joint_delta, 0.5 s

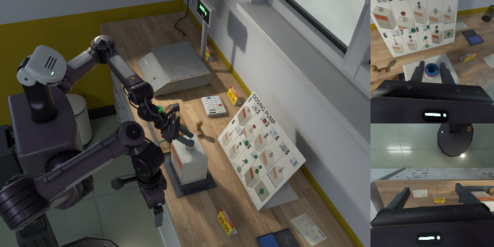R joints 31 143 -1 133 -80 58 122, 265 -356 1288, 0 0 -100, 0 100 0, 110. L joints 98 32 -98 115 -50 -36 -45, 545 -31 1137, 68 -36 -63, -47 -88 0, 36. Torso joints 830. Base. Camera 71 -966 2248, 31 64 -70, 91 -41 3

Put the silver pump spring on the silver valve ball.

R499501503500500502501500 L533558503519471530522496 B500500500
